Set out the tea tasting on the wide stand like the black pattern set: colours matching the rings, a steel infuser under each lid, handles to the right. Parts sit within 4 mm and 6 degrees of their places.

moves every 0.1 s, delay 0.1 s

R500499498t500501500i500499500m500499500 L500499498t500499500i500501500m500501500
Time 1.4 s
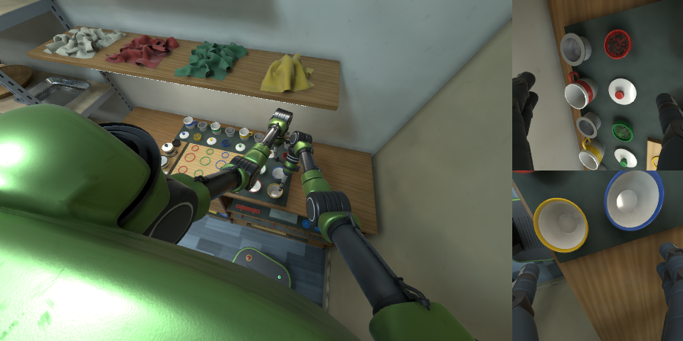C559 R541700357500600500549500587126t500425646i512574647m488574647e552622288 L537695410523588542457548423126t500575645i512426647m488426647e489632325

R504500497501502500500t500509500i500491500m500491500 L499499498500498498500t500491500i500509500m500509500
R511501497501506500500t500512500i500488500m500488500 L498499498499496496500t500488500i500512500m500512500
R523504494503512501500t500511499i500489499m500489499 L495498497498491492500t500489500i500511500m500511500
R536505490504519501500t500510499i500490499m500490499 L491498496497487488500t500489500i500511500m500511500
R548506484506526501500t500511500i500489500m500489500 L486497495496481484500t500489500i500511500m500511500
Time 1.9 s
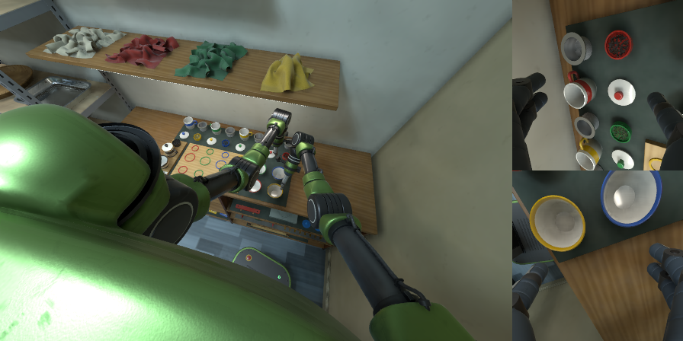C559 R543700357500600501553499585108t500437646i512562647m488562647e554624287 L537695410525587542462549421109t500564646i512438647m488438647e488633324

R558504478506530501500t500512500i500488500m500488500 L482496494494477480500t500489500i500511500m500511500
R563503473506533501500t500505501i500496501m500496501 L477495491493474479500t500493500i500504500m500504500
R565501469506533501500t500515500i500489500m500489500 L472494489492472478500t500492500i500506500m500506500
R565500465506533501500t500502500i500498500m500498500 L467495487492470480500t500498500i500503500m500503500
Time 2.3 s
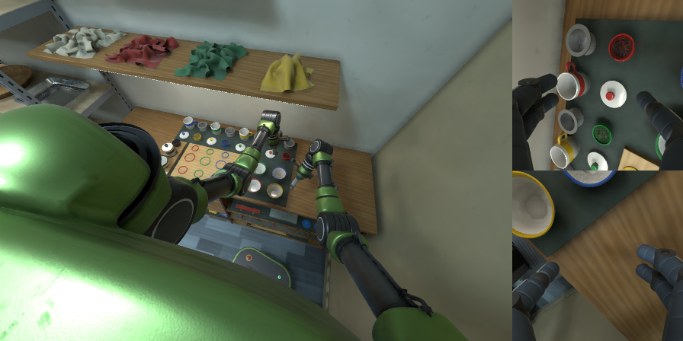C559 R559702352500600507575495565084t500449646i512550647m488550647e562636274 L532694409532584543490548413085t500551646i512449647m488449647e481638320

R564498462506533500500t500514499i500489500m500489500 L464496485492470482500t500497500i500504500m500504500
R564496460506533500500t500498500i500501500m500501500 L460497482491469485500t500490499i500508500m500508500
R563495458507533500500t500497500i500501500m500501500 L457498481491469487500t500478497i500516499m500516499
R562493456507533500500 L454500479490469489500t500496500i500504500m500504500
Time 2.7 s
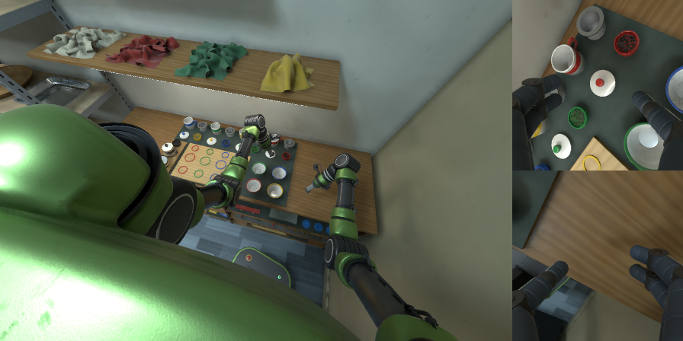C559 R580702342503599513594493534067t500459646i512543647m488543647e568646258 L521693405534582547527539412075t500546646i512454647m488454647e471645312

R560493455507533500500 L453502479490470492500t500509501i500495500m500495500
R558491454507533500500 L451503479490470494500
R557491453507533500500 L450503479490470496500t500508500
R557490452507533500500 L449503480490469496500
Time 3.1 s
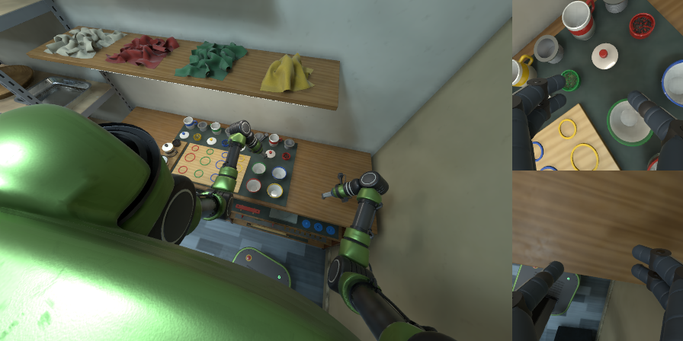C559 R599700329508598519600492499075t500453646i512545647m488545647e570651243 L506693400526584548558525423071t500544646i512456647m488456647e464651302

R556490450508533500500 L449502481490469496500
R555489449508533499500 L449501482490469496500
R553489449509533499500 L450499484490469495500
R551489450509532499500 L453496485490470494500
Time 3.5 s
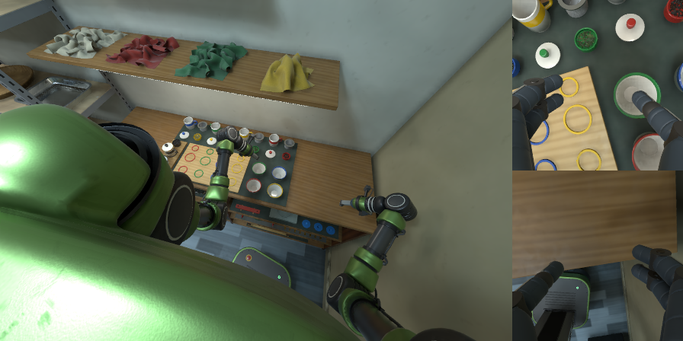C559 R617697314515596523593494463075t500453646i512545647m488545647e568655231 L490694394514588545582515445076t500547646i512455647m488455647e460654293

R547489452509530499500 L458494488491473493500
R540491459507525498500 L466493491493477494500
R530493467505519498500 L475494494494483494500
R519495478504513499500 L484495496496489496500
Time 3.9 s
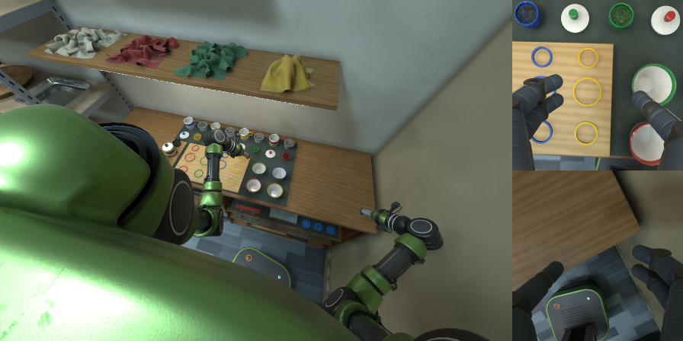C559 R633693299524594526576499435075t500453646i512545647m488545647e564656223 L476693390508592539596504471076t500547646i512455647m488455647e458655288

R510497488502507499500
hold
L498499499500499500500
hold
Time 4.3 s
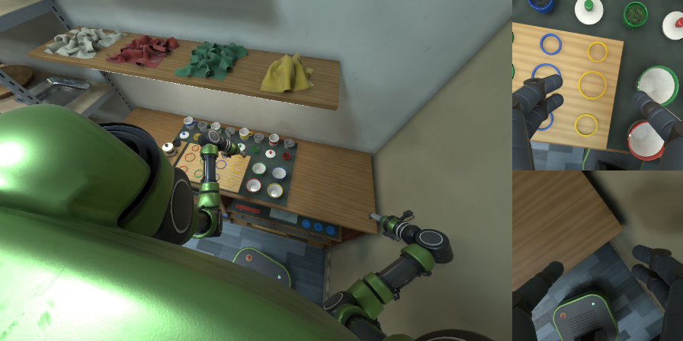C559 R638692294527593526568500427075t500453646i512545647m488545647e563656221 L472692390508593537598500480076t500547646i512455647m488455647e457655288

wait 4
L500499498
R499499498
hold
L499499499
hold
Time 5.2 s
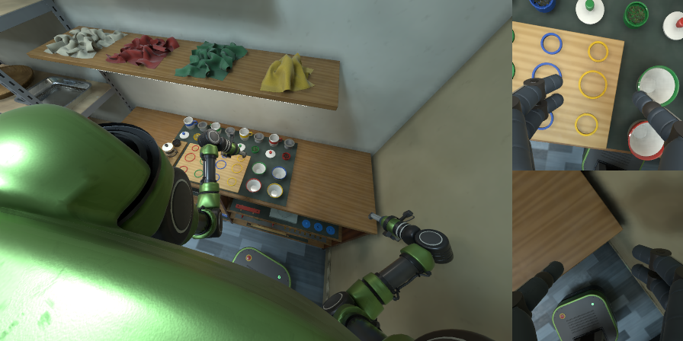C559 R638692294528593525568500427075t500453646i512545647m488545647e562656221 L472692389507593537598500480076t500547646i512455647m488455647e457655287

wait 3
R500499499 L500499499
Re502504501 Le500504501
Re503507502 Le500507502
Re503512502 Le500511503
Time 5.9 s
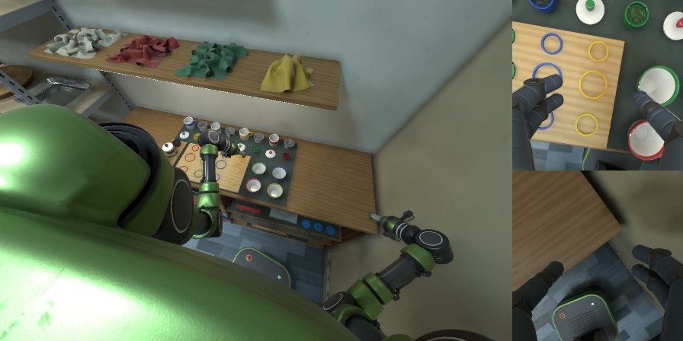C559 R638692293528593525568500427075t500453646i512545647m488545647e562656221 L472692389507593537598500480076t500547646i512455647m488455647e457655287

Re504514503 L500498499e500514504
R500498500e505517503 Le500517505
Re506520504 Le500520506
Re507523504 Le500522507
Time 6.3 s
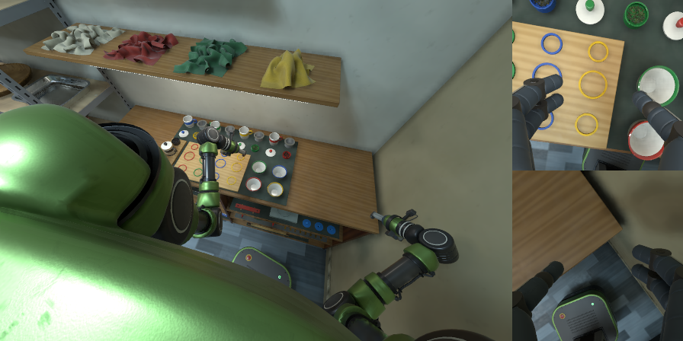C559 R638688294528593525568500427075t500453646i512545647m488545647e563656221 L472687389507593537598500480076t500547646i512455647m488455647e457655288

Re507525505 Le499524508
Re508526505 Le499525509
Re509526506 Le499526510
Re510527506 Le499526511
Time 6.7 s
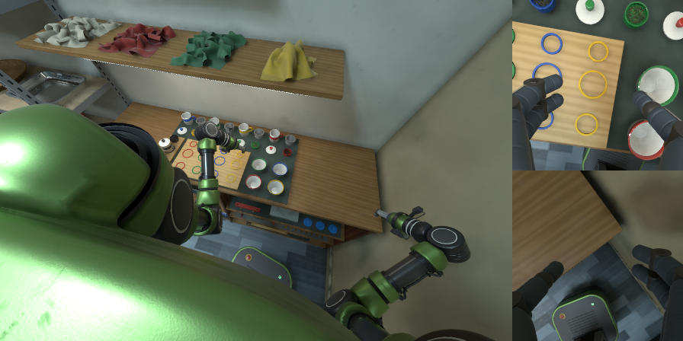C559 R638680294528593526568500427075t500453646i512545647m488545647e565656223 L472680389507593537598500480076t500547646i512455647m488455647e457655290

Re511527507 Le499526511
Re511527507 Le499526512
Re512526507 Le499526513
Re512526508 Le499525513
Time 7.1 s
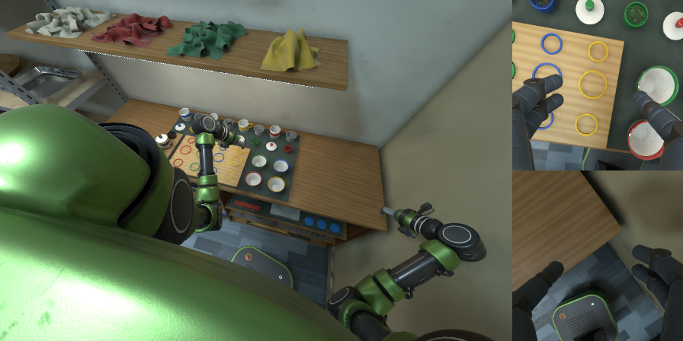C559 R638671294528593525568500427075t500453646i512545647m488545647e568655225 L472671389507593537598500480076t500547646i512455647m488455647e456654293

Re513525508 Le499525514
Re513525508 Le499524514
R500500499e513524508 Le499523514
Re512521508 L499500499e499520513
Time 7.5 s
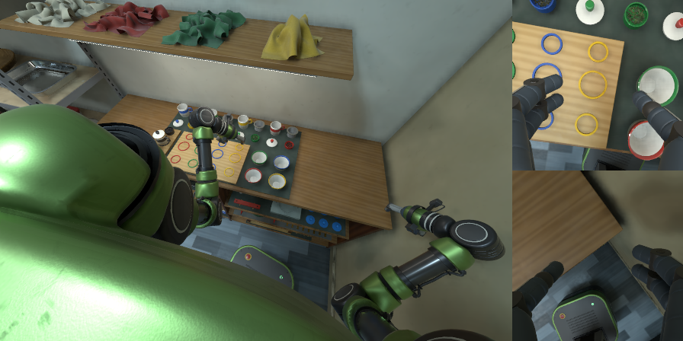C559 R638662294528593526568500427075t500453646i512545647m488545647e572655227 L472662389507593537598500480076t500547646i512455647m488455647e456653297

Re510517507 Le499517511
Re509514505 L499500499e499513509
R499500499 Le500510507
hold
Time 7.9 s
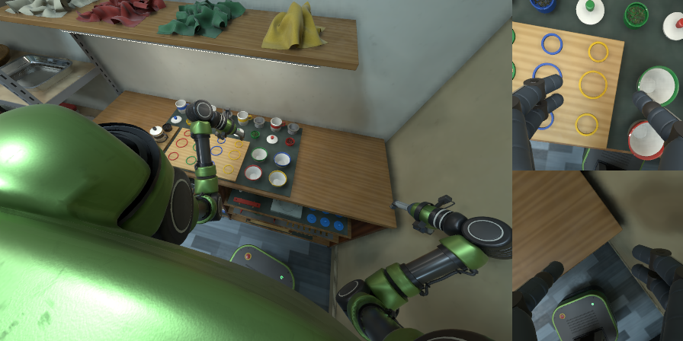C559 R638655294528593525568500427075t500453646i512545647m488545647e575654229 L472655389507593537598500480076t500547646i512455647m488455647e456652301

hold
hold
hold
B500501501
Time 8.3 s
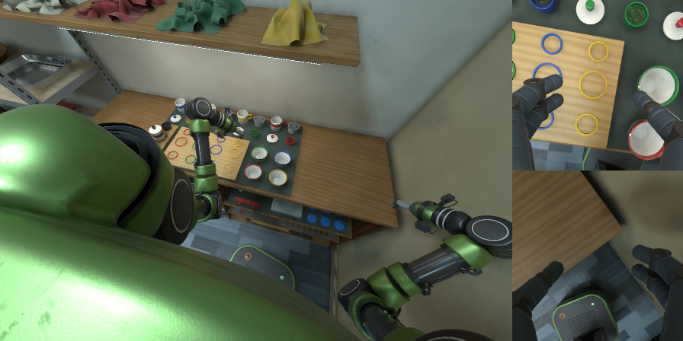C559 R637653294528593525568500427075t500453646i512545647m488545647e576653229 L472653389507593537598500480076t500547646i512455647m488455647e456651302

B501507503
B503517506
B505528510
B507538514
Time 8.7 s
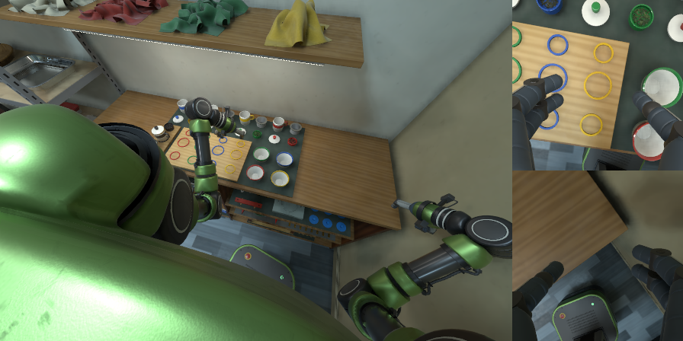C558 R637654294527593526568501427075t500453646i512545647m488545647e575653230 L471652390507593537598501480076t500547646i512455647m488455647e455651303

B508547517
L497501501 B510555520
B510561522
B511565524
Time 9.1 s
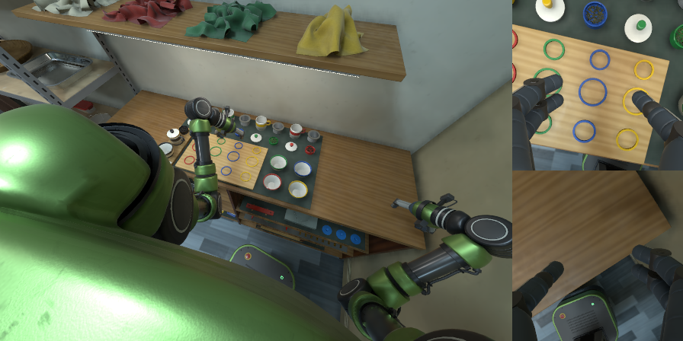C559 R637653294528593526568500427075t500453646i512545647m488545647e578653227 L472653390507593537598500480076t500547646i512455647m488455647e458651300

B511568525
B511570526
B511570526
R499499499 B511568525
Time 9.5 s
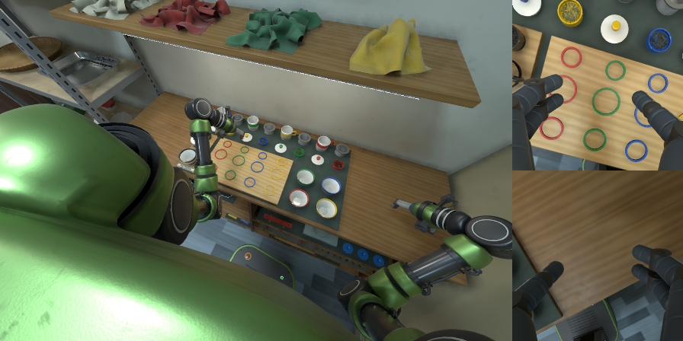C559 R637653294528593525568500427075t500453646i512545647m488545647e578653226 L472653389507593537598500480076t500547646i512455647m488455647e459651300

B511564524
B510560522
B509553520
B507545517
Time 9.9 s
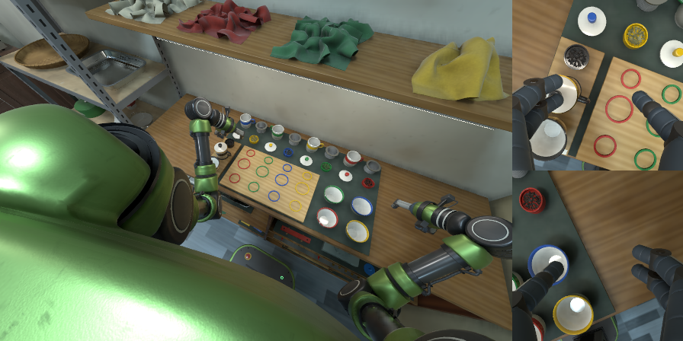C559 R638653293528593525568500427075t500453646i512545647m488545647e579653226 L472653389508593537598500480076t500547646i512455647m488455647e459651300

B506536513
B505526509
B503516506
hold
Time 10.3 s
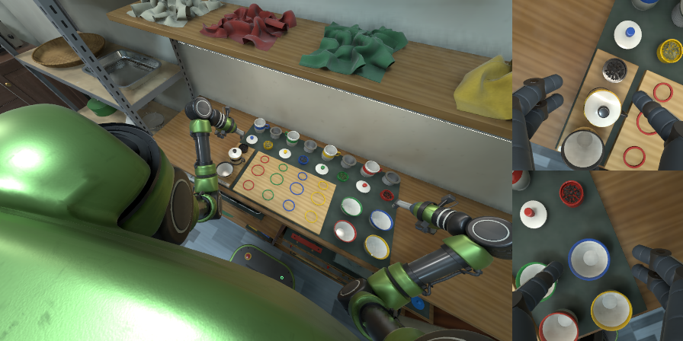C559 R638653293528593525568499427075t500453646i512545647m488545647e578653228 L473653389508593537598500480076t500547646i512455647m488455647e458651300

hold
hold
hold
hold
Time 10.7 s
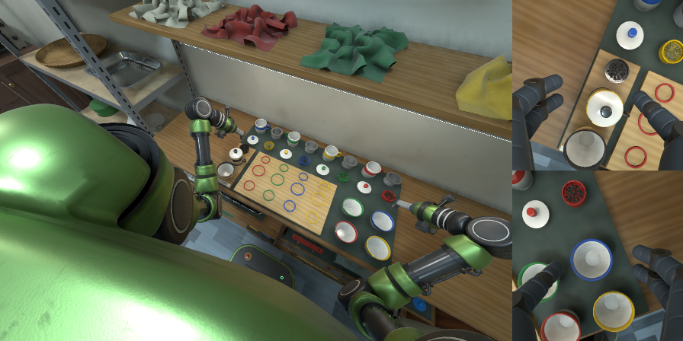C558 R637653294528593526568500427075t500453646i512545647m488545647e575653230 L472653389507593537598500480076t500547646i512455647m488455647e455651302

hold
hold
hold
hold
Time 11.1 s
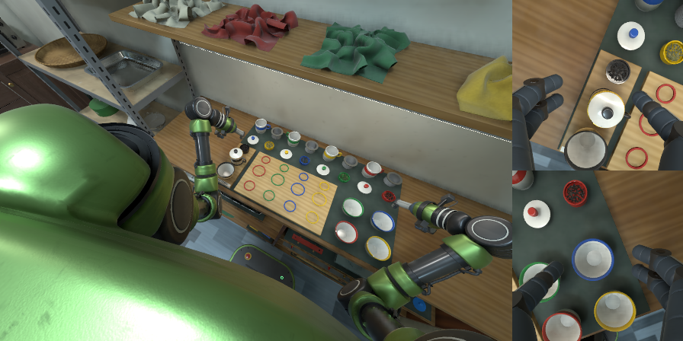C559 R638653293528593525568500427075t500453646i512545647m488545647e576653229 L472653389507593537598500480076t500547646i512455647m488455647e456651302

R498496496500502500500t500498500i500502500m500502500
R495492492500505501500t500490500i500511500m500511500
R488490485499513502500t500489500i500511500m500511500
R483490478497520504500
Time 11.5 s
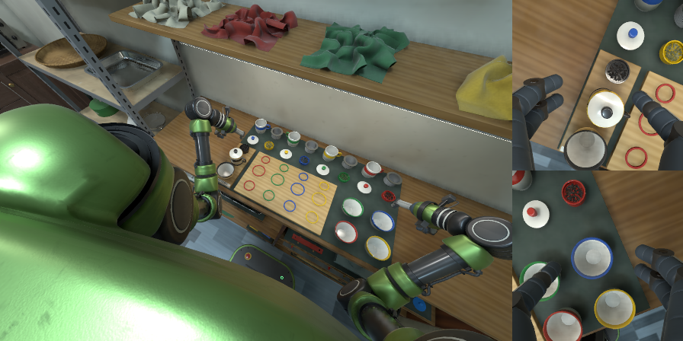C559 R637652293528593525566500425087t500448646i512551647m488551647e575653229 L472653389507593537598500480076t500547646i512455647m488455647e456651302

R478492472496528506500
R476495468495534508500
R476499467496538509500
R476505467497539510500
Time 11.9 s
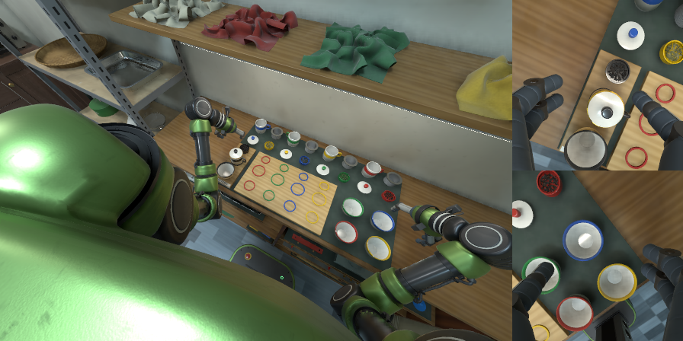C559 R631650284527595512541500409097t500442646i512556647m488556647e570655226 L472653389507593537598500480076t500547646i512455647m488455647e456651302

R476518467498538509500
R476532468499534509500
R480545473500526506500
R486552480500517504500
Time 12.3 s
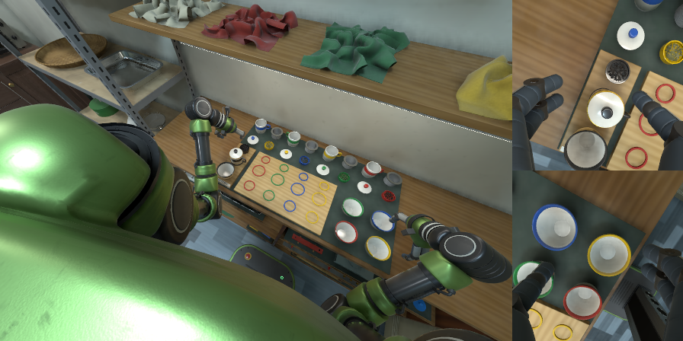C559 R623656274520598501502500400097t500442646i512556647m488556647e560657220 L472653389507593537598500480076t500547646i512455647m488455647e456651302

R492548487500509502500
R496539493
R498524497
hold
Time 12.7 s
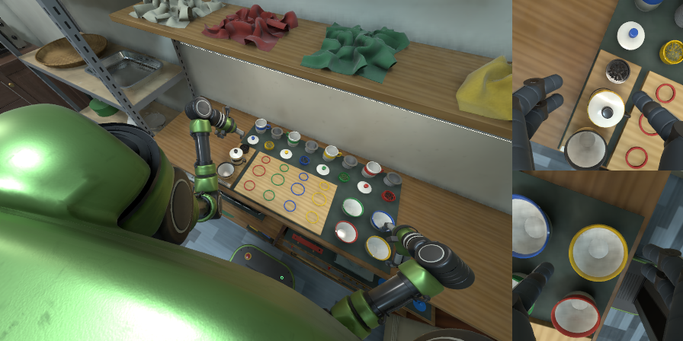C559 R620670270517599499491500400097t500442646i512556647m488556647e547656211 L472653389507593537598500480076t500547646i512455647m488455647e456651302

R500504499
hold
hold
hold
R500509499t500502500i500499500m500499500
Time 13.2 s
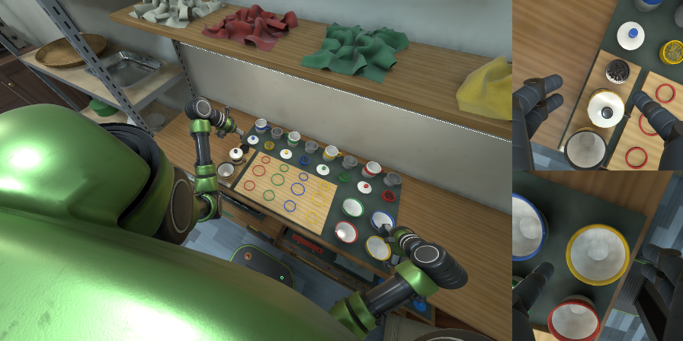C559 R620672270517598499491500400097t500442646i512556647m488556647e545656210 L472653389507593537598500480076t500547646i512455647m488455647e456651302

R500518500500501500500t500512501i500492501m500492501
R499527500t500502500i500498500m500498500
R499531500t500512500i500490500m500490500
R500529499t500496499i500502499m500502499
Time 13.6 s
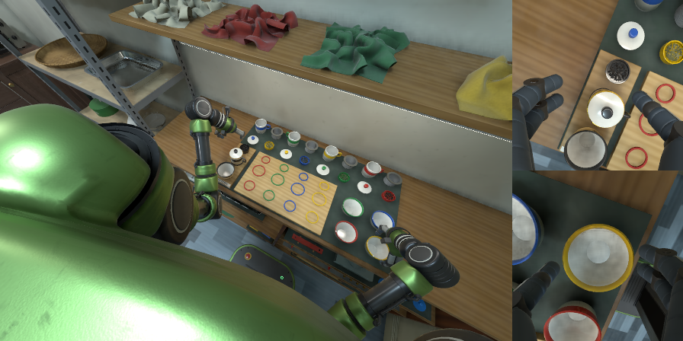C559 R620678270517599498490500401087t500448646i512552647m488552647e544656209 L472653389507593537598500480076t500547646i512455647m488455647e456651302

R500524499
R500516498t500494499
Rt500497500
Rt500499500
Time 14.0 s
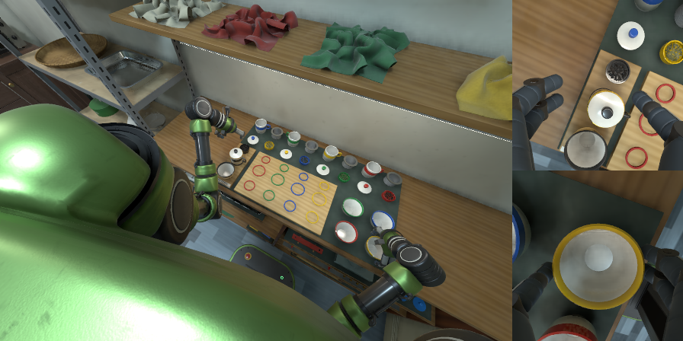C559 R620685270517599498490500401092t500445645i512553647m488553647e541655207 L472653389507593537598500480076t500547646i512455647m488455647e456651302

hold
hold
Rt500504500i500496500m500496500 L506496501501502499500
R499499500t500505500i500495500m500495500 L514493503502506497500
Rt500505500i500495500m500495500 L529491507504514495500
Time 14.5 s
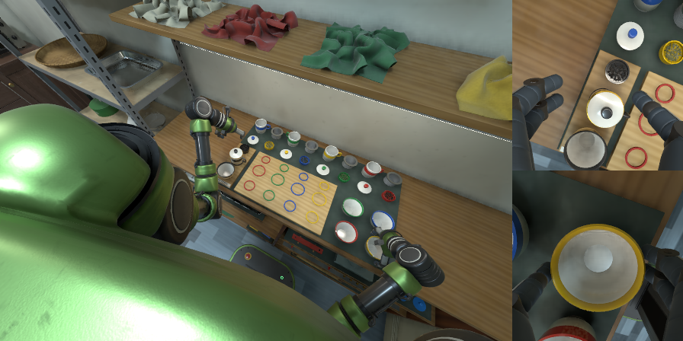C559 R620685270517598498490500401089t500446645i512552646m488552646e541655207 L473653390508593537598500480076t500547646i512455647m488455647e456651302

Rt500505500i500495500m500495500 L543491511507521493500
Rt500505500i500495500m500495500 L554493514511528495500
R500500499t500505500i500495500m500495500 L560495516516531498500
Rt500505500i500495500m500495500 L558497514521532505500
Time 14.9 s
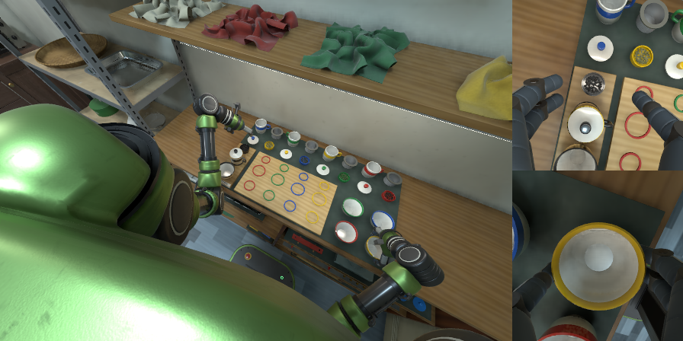C559 R620685270517598498490500401077t500452645i512547646m488546646e541655207 L486650393522589541591497458076t500547646i512455647m488455647e458650306

R500499499t500501500i500499500m500495500 L552498512525530511500
R500496499t500504500i500497500m500498500 L544499509528528517500
R500491499t500509500i500493500m500494500 L536500506530526521500
R499484499t500515499i500489500m500490500 L529500505530525524500
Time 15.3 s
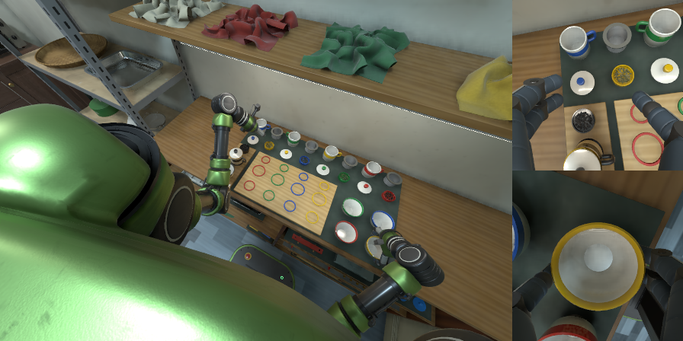C559 R620685270517598498490500401075t500453645i512546646m488544646e541655206 L502650398527579555572521434076t500547646i512455647m488455647e463649308

R497478500500499500500 L525499504529525526500
R493471502t500514498i500487499m500488499 L521499503526525527500
R488468506500498500500t500514499 L519500503524525529500
R481468510500496500500t500513499m500487499 L517500503522525530500
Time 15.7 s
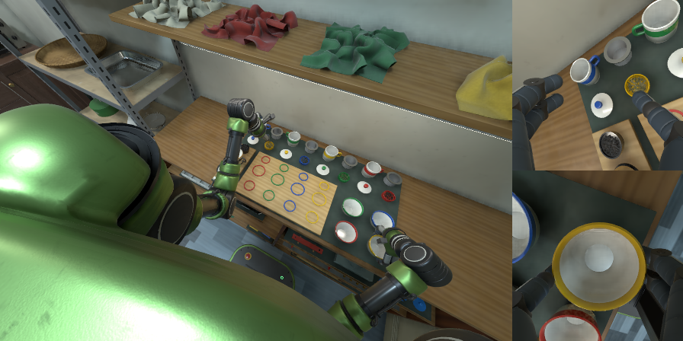C559 R619678271517598498490500400072t500456645i512545647m488544647e542656207 L510650400524567571542558430076t500547646i512455647m488454647e468650304

R473471514500494500500 L517500503520526531500
R465477518500492500500 L516500503518527532500
R460483521500490500500 L516500503515527533500
R457490523500489501500 L516500503513527534500
